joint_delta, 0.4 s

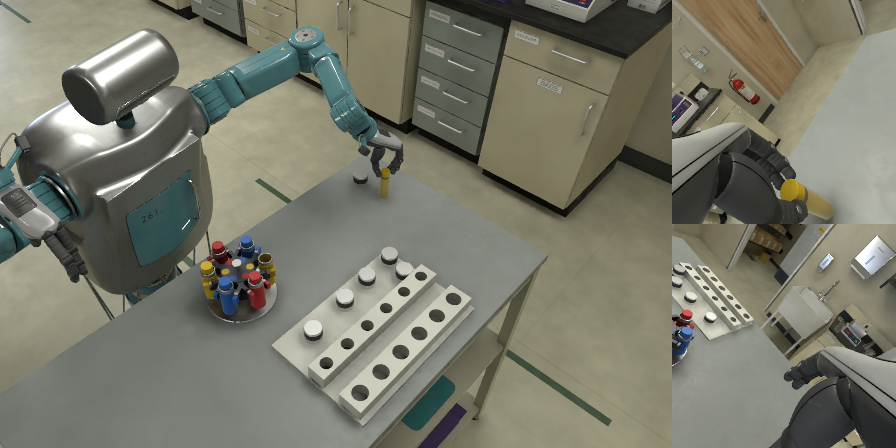R joints 144 77 -60 132 115 -115 60, 299 -314 322, 0 0 -100, 100 -1 0, 96, tips 15 -12 123, 21 106 124, 4 106 125. L joints 138 70 -125 114 63 -91 102, 506 441 96, 0 0 -100, -50 -87 0, 23, tips 15 -28 125, 21 -66 126, 4 -66 125. Torso joints 209. Base. Camera 1035 -568 1016, -40 59 -70, 83 56 1

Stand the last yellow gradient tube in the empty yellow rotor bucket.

Rt500500500i500500500 L498502499501498502501480t501485495i499512496m500505498 B500500500
